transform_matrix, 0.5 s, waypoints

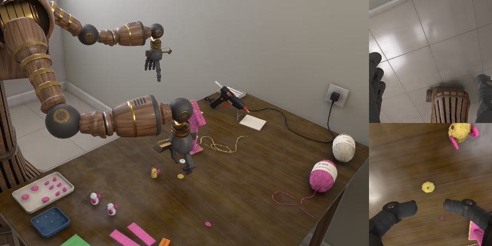R 505 -577 45, 10 2 -99, -17 98 0, 32, tips 0 -26 129, 23 103 129, 0 24 131, -23 103 129. L 699 236 14, 0 0 -100, 0 -100 0, 126, tips 0 76 145, 23 -74 147, 0 -74 147, -23 -74 147. Camera 69 -1421 814, 39 76 -53, 91 -40 9
right matrix: -0.980 -0.174 0.101 0.505 -0.173 0.985 0.019 -0.577 -0.103 0.001 -0.995 0.045; gripper: 0.032; thumb: 0.000 -0.026 0.129; index: 0.023 0.103 0.129; middle: 0.000 0.024 0.131; ring: -0.023 0.103 0.129
left matrix: 1.000 -0.001 -0.001 0.699 -0.001 -1.000 0.001 0.236 -0.001 -0.001 -1.000 0.014; gripper: 0.126; thumb: 0.000 0.076 0.145; index: 0.023 -0.074 0.147; middle: 0.000 -0.074 0.147; ring: -0.023 -0.074 0.147

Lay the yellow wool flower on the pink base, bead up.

right matrix: -0.980 -0.174 0.101 0.505 -0.173 0.985 0.019 -0.578 -0.102 0.001 -0.995 -0.001; middle: 0.000 0.023 0.131
left matrix: 1.000 -0.002 -0.001 0.699 -0.002 -1.000 0.001 0.236 -0.001 -0.001 -1.000 0.013
